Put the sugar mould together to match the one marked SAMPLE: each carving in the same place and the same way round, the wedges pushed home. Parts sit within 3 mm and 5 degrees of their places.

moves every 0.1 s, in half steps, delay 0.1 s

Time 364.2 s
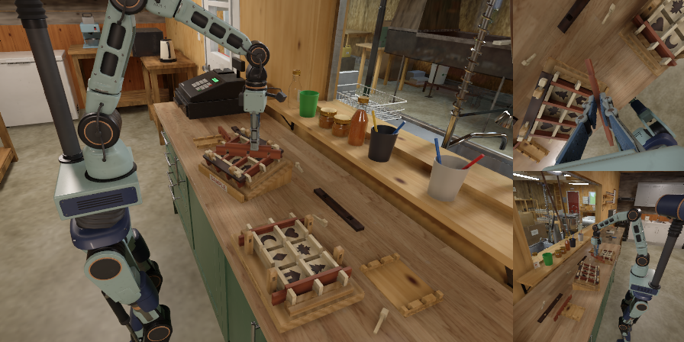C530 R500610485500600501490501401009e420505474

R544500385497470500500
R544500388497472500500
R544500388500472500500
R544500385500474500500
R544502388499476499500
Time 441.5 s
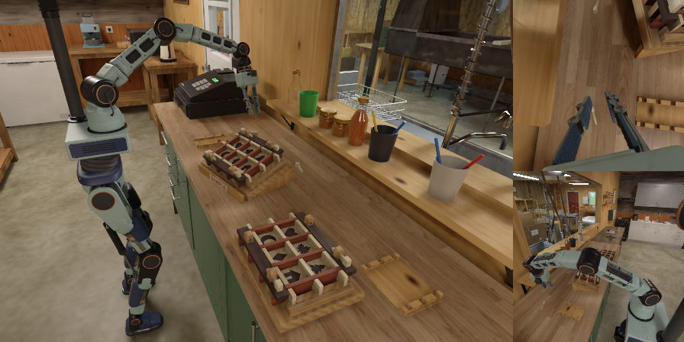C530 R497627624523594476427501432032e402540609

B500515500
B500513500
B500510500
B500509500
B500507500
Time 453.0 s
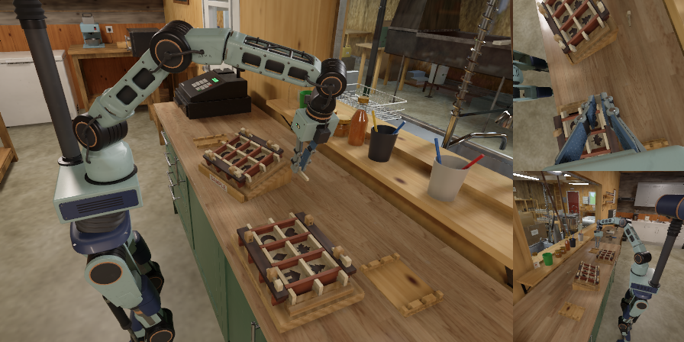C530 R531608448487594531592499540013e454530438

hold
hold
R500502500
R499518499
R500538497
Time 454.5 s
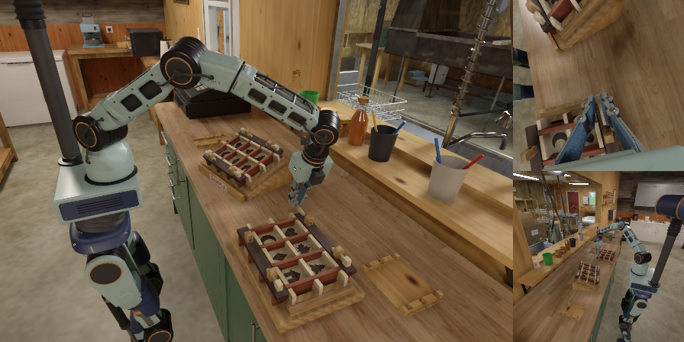C530 R531637447487594531592499540013e459538434

hold
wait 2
R504508493
R507514487
R507512487
R504506490
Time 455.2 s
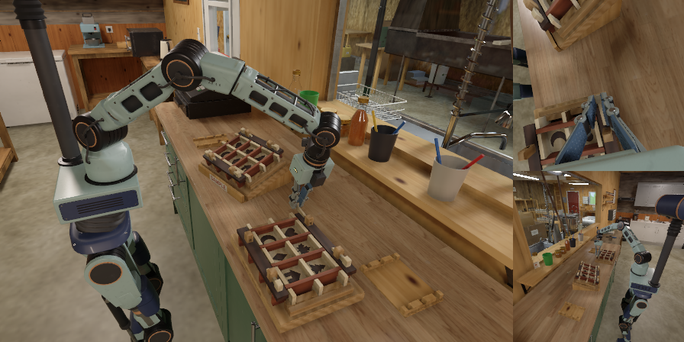C530 R532639445487594531592500540013e461540433

R503500492
R503500494
R503500494
R503500494
hold
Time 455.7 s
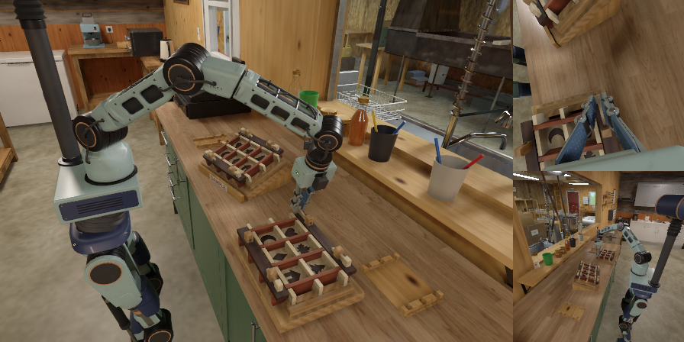C530 R533639443487594531592499540013e461541432

hold
hold
R503500492
R507502484
R510502479
R510502479
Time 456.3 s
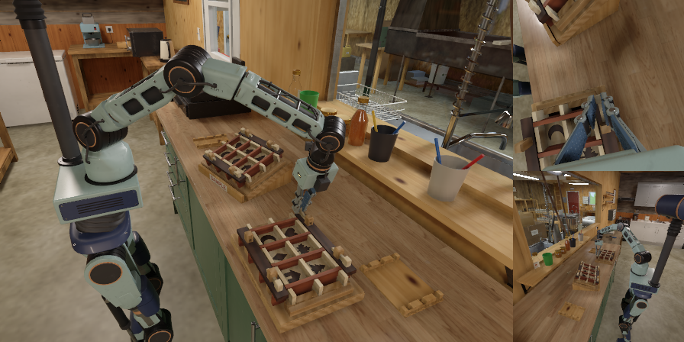C530 R534639441487594531592499540013e462542432

R508500480
R508500483
R506500489
R501500493
hold
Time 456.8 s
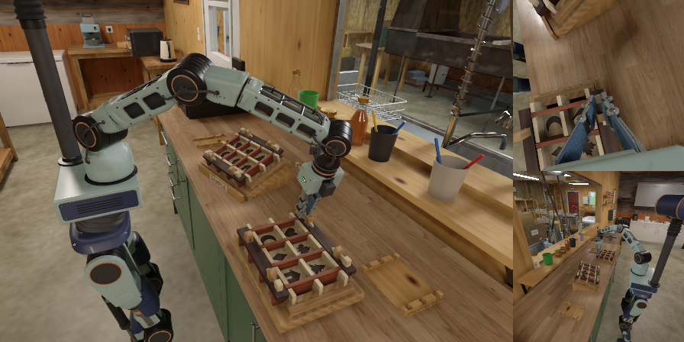C530 R536639436487594531592499540013e463546430

R501500499
hold
hold
R500500500500500500511
hold
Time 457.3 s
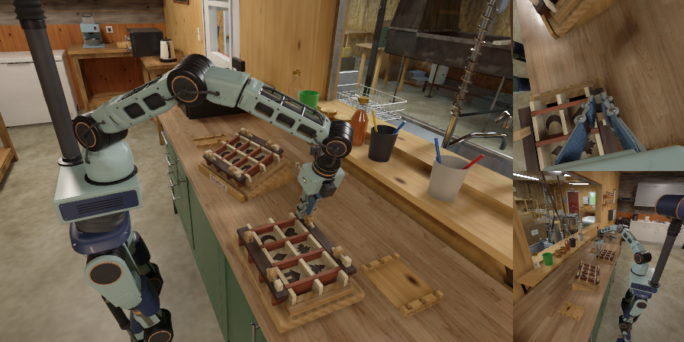C530 R536639436487594531592499540013e463546430

hold
hold
hold
hold
R500484500
R500464503500500500503
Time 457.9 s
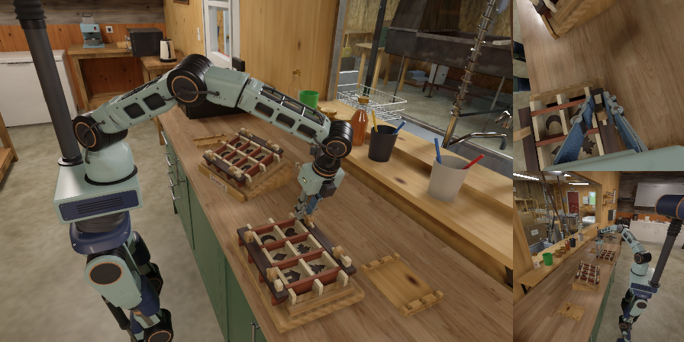C530 R536639436487594531592499540024e463546430

R500442511
R499428527500500497500
R499434552497502494500
R497446579494504494500
R497464596494504494500
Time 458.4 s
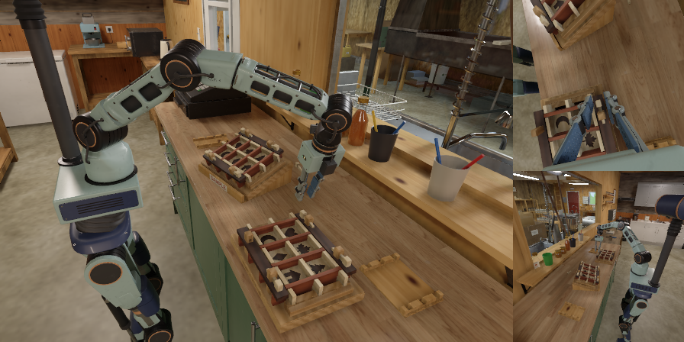C530 R536624442490595531592497539027e459537434

R497478602496502493500
R497490602497502492500
R499494603496504490500
R499498606494504492500
R497498605494504492500
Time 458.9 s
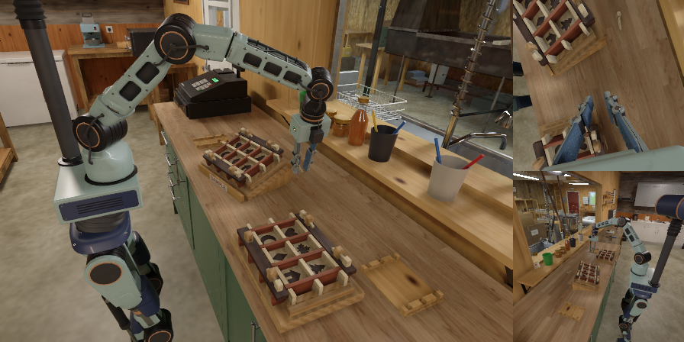C530 R535618470498596526593492536027e453526447

R499500603496504490500
R499498603494504489500
R497500605494506489500
R497500605494506489500
R496500603494504492500
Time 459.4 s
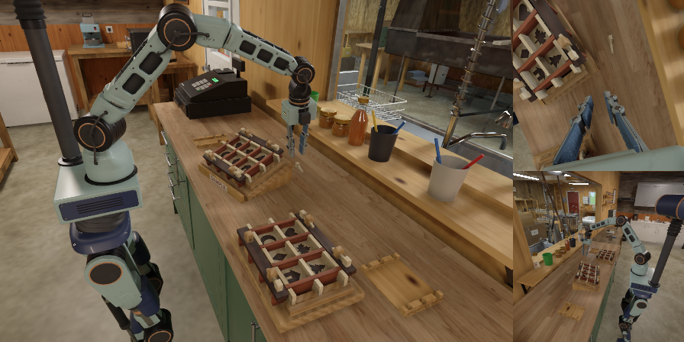C530 R535618502509598520594485532027e450521465

R499502603494504492500
R502508603496504490500
R502516603494504489500
R504528598494504492500
R509544593494504492500
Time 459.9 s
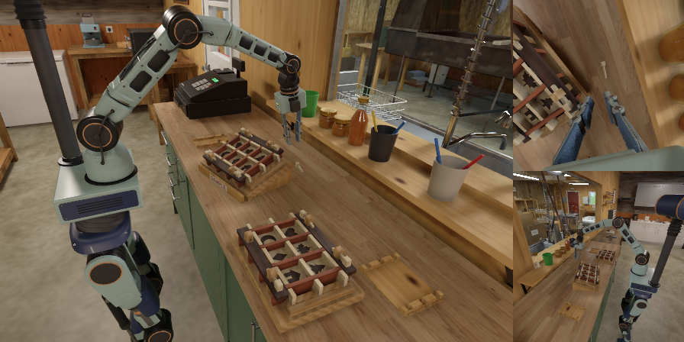C530 R535620528517598514593480529027e450524478

R516562578494502492500
R519576564497502492500
R521582544499502493500
R521578524497502494500
R516562513
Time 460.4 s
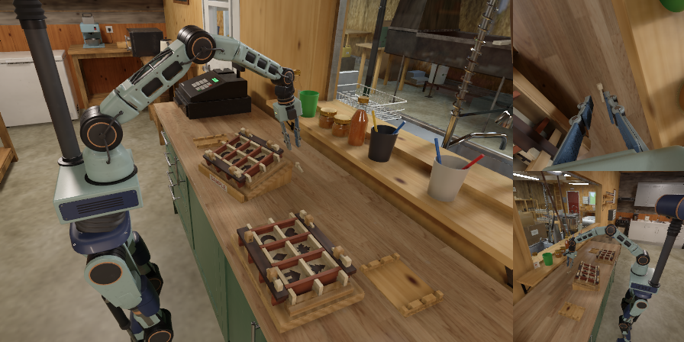C530 R539637547523597509593476528027e456538495

R510540504
R506518500
R501506499501500499500
hold
hold
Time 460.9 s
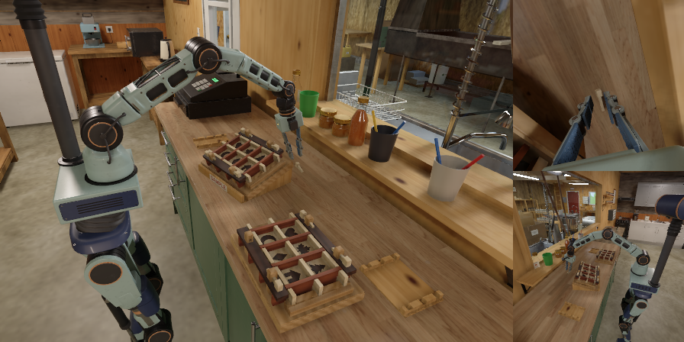C530 R542647549524597508593474527027e459544498

hold
R503510500
R507522501500502500500
R511536503
R511542503
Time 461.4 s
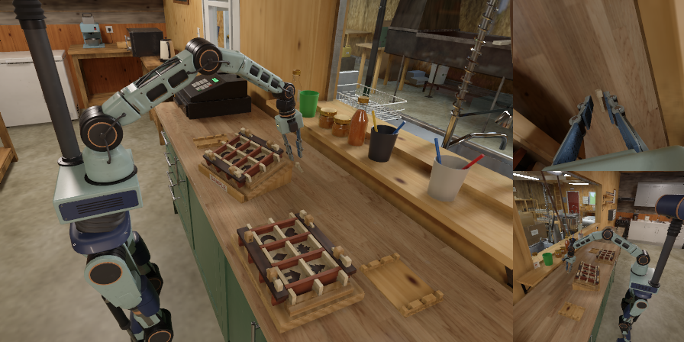C530 R542650549524597508593474527027e460546498

R510536501
R507522501
R501508501
hold
R500500500
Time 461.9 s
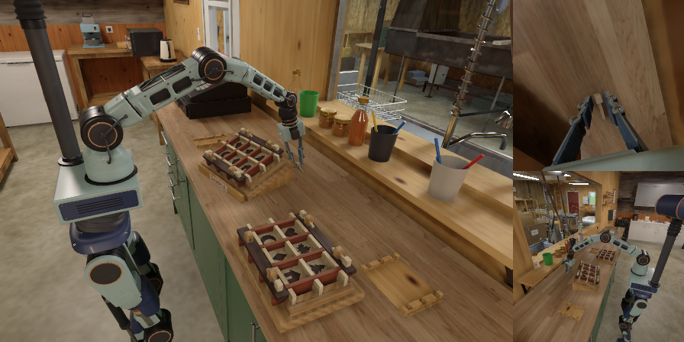C530 R544657550524597508593474527027e462551500

R501500501500500500488
hold
hold
hold
R499500499
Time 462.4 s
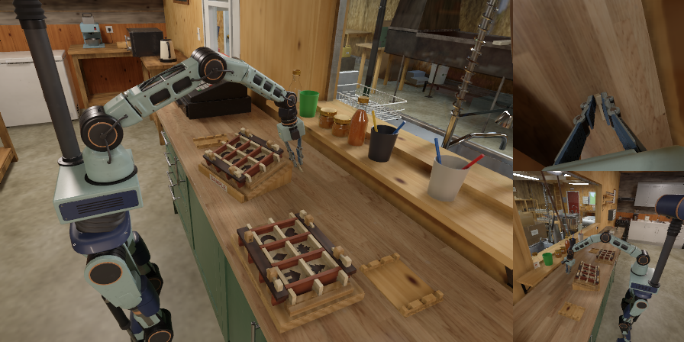C530 R544657550524597508593474526016e462552500

R490502496497500508500
R483502494494500517500
R479504493494500523500
R477504492493500524500
R477504492493500524500
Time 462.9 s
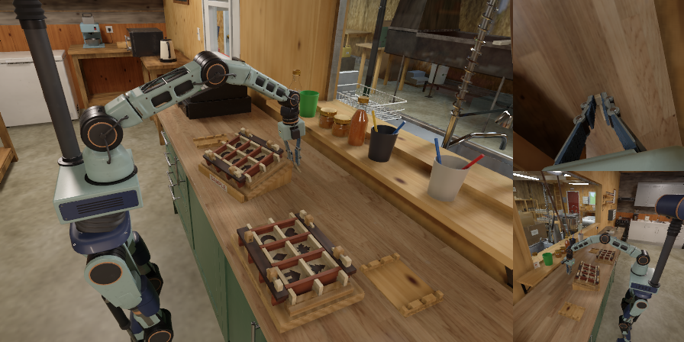C530 R540658548511599504595488527015e465558500

R482502496494500520500
R490502496497500511500
hold
hold
R500500500500500500491
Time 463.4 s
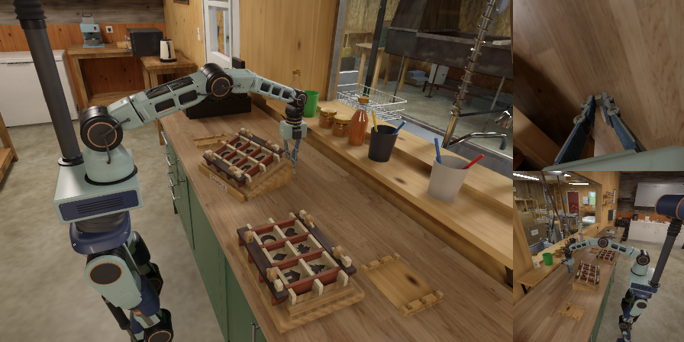C530 R537658547500600501596500528015e467564501

hold
hold
hold
hold
hold
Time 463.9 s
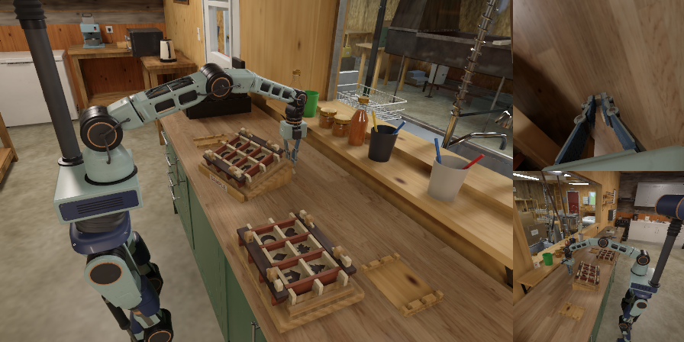C530 R537658547500600501596500528013e467564501

R500480500
R500454500
R499424496
R496408490499498501500
R491398483
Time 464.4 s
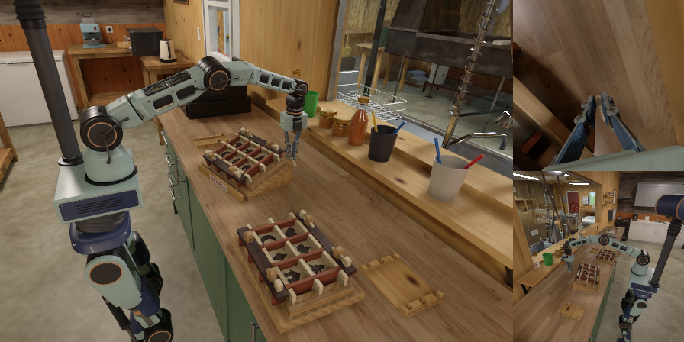C530 R537646547500600501596499528013e465559500

R487398473500498500500
R483404460500498500500
R477412446499498501500
R472430432499498501500
R467444419499498501500
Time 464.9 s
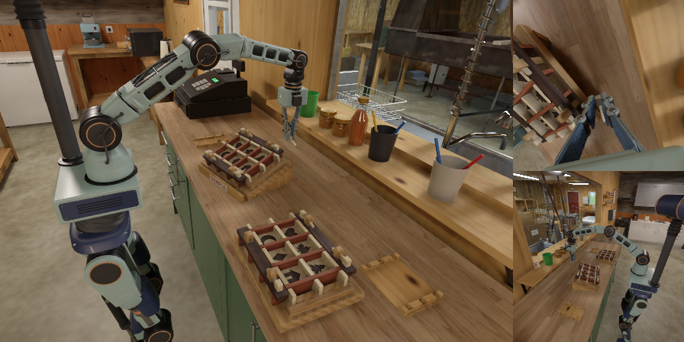C530 R532620536501600501595499530013e459540492

R462462408500496503500
R460480404
R460492404499498501500
R460498404499498501500
R459500403499498501500
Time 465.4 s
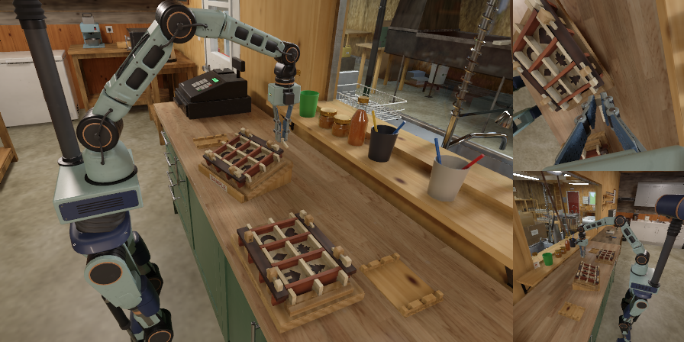C530 R522613511501600501595499533013e446520476

R460500398499496501500
R460498401
R459500403499498501500
R457500401499498501500
R459500403499498501500
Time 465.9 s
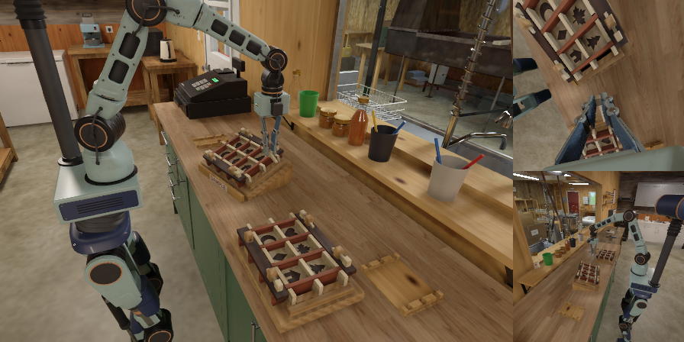C530 R510613483501600501594499535013e433509464

R460500401499496501500
R460500401
R459502403500498500500
R460504404500498500500
R460512404499498501500
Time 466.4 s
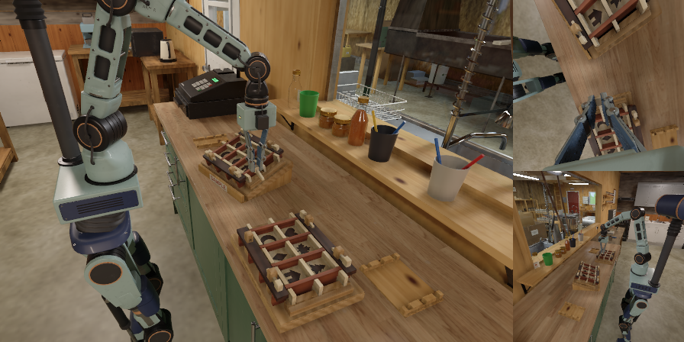C530 R497614454501600501593499538013e419503455

R462524405499498501500
R463544412
R469560424499498501500
R479574448
R489578469
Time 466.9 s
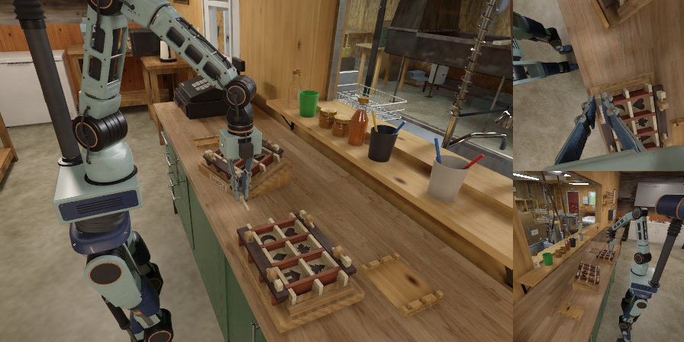C530 R489625433500600501592500539013e419504451

R494562489
R499542499
R500520500
hold
hold
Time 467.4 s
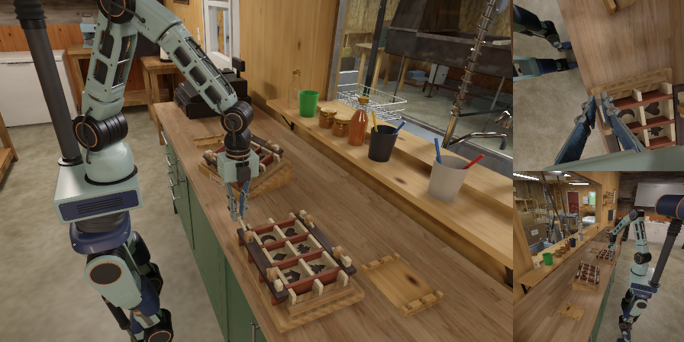C530 R488637430500600500592500539013e426507447

hold
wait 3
R501508496
R504514490
R506512489501500499500
R506504492
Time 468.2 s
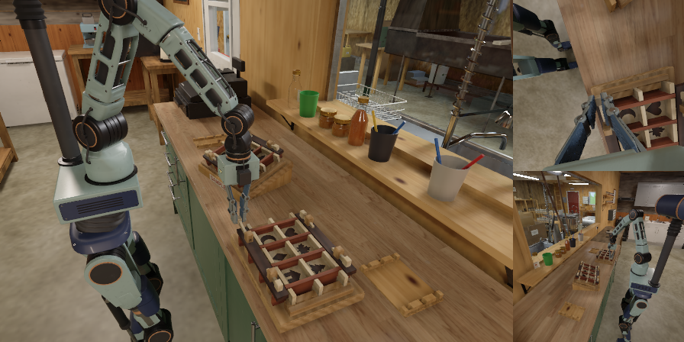C530 R488639429500600501592500539013e428508446

R504500493
R503500494
R503502494
R503500494
R501500496
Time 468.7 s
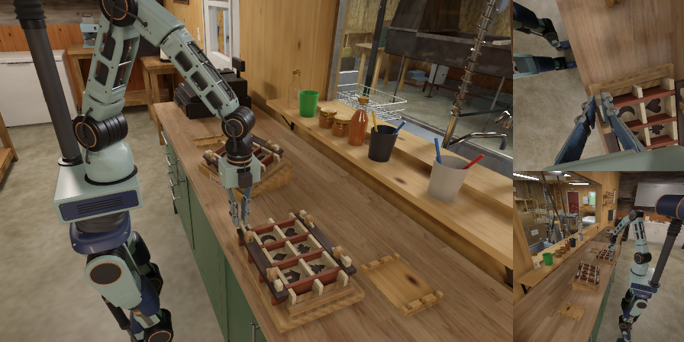C530 R489639427501600501592499539013e428509445

hold
hold
R504500493
R507500484
R510502479
R508500477
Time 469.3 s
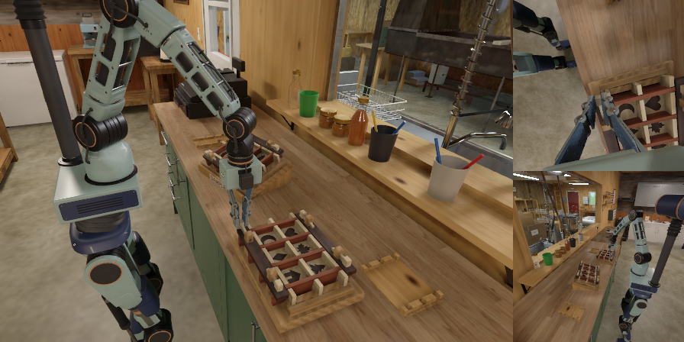C530 R490639425500600501592499539013e429509444

R508500480
R507502484
R506502489
R503500492
R503500494
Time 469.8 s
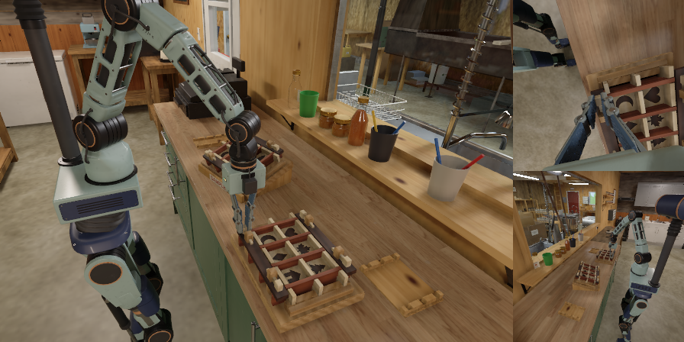C530 R492640420500600501592499539013e431511442

hold
hold
R500500500500500500511
hold
hold
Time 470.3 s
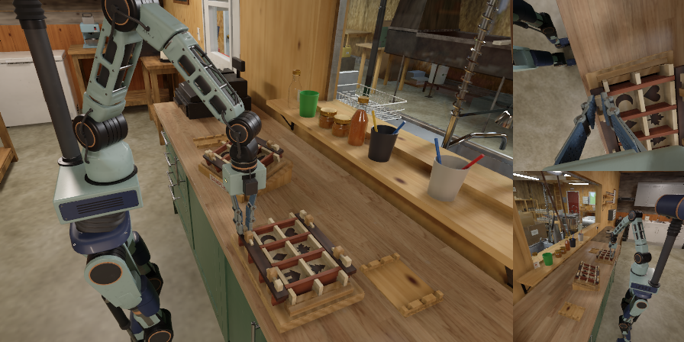C530 R493640420500600501592499539018e431511441

hold
hold
hold
R500486500
R500470500
R500450500
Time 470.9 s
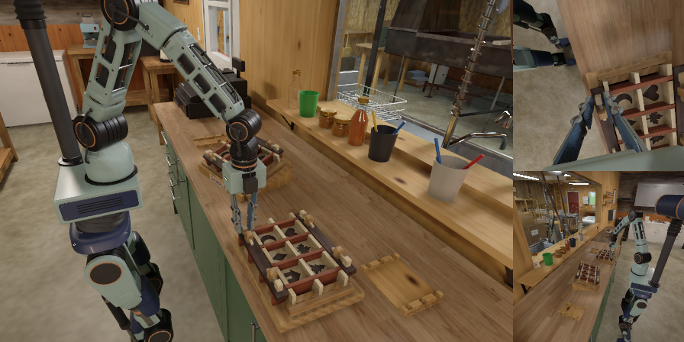C530 R493637420501600501592499539024e430510441

R500436500500500500540
R501422499500500500540
R503414497500500500540
R504408493500500503540
R506412486500500503540
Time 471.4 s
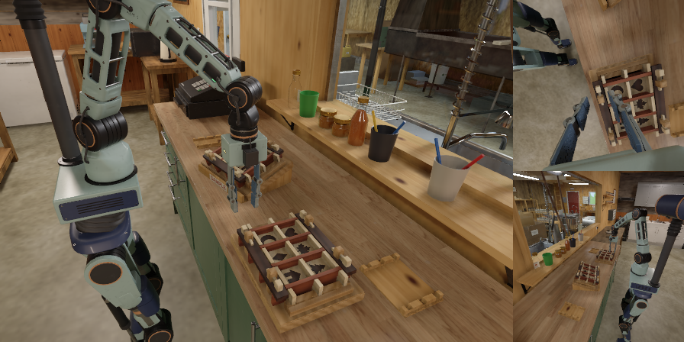C530 R493617419501600501592499539051e421505446

R511434472500500500540
R517458460500500500528
R517486463
R513504473
R506506489
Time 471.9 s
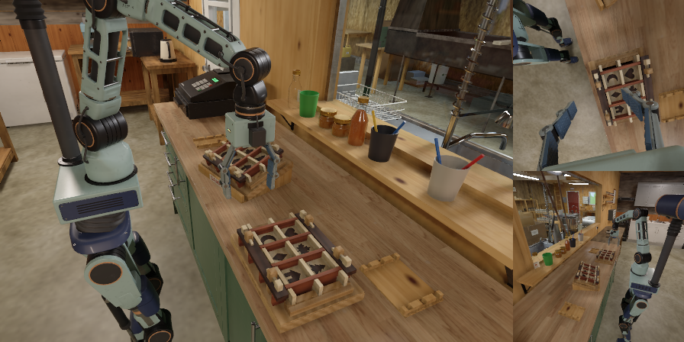C530 R496605411500600501592500539100e421505444

R501502496
hold
R500500500
hold
hold
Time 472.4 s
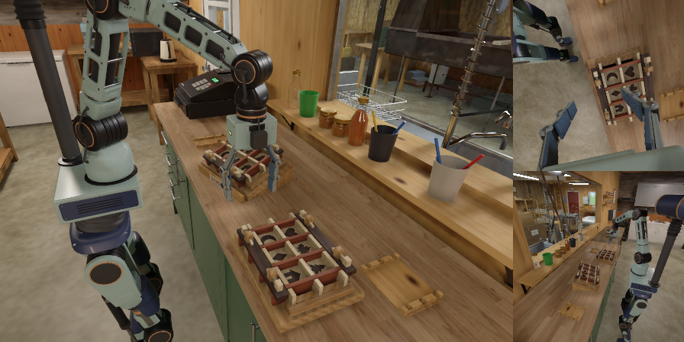C530 R497605410500600500592500539100e421506444

hold
hold
hold
hold
hold
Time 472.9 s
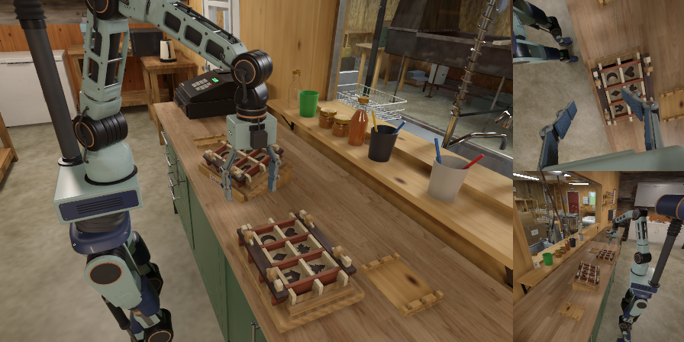C530 R497605410500600500592499539100e421506444

done
